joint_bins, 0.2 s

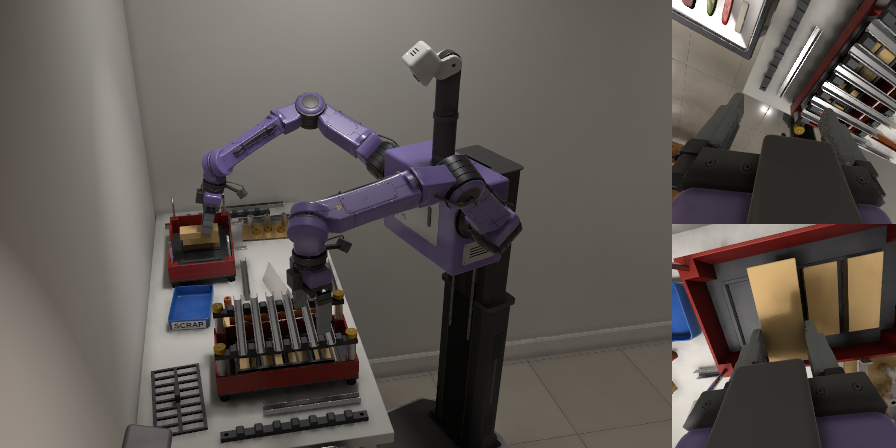R joints 141 57 21 87 -51 -68 50, 569 -472 1008, 24 -7 -97, -31 -95 -1, 50. L joints 141 18 17 64 5 -98 36, 602 300 1162, 0 0 -100, 0 -100 0, 94. Torso joints 780. Base. Camera 1119 1344 1975, -43 -78 -46, -87 49 -1

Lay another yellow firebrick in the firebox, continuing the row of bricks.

126 128 129 127 127 129 128 107 127 128 128 127 128 128 128 255 128 128 128 128
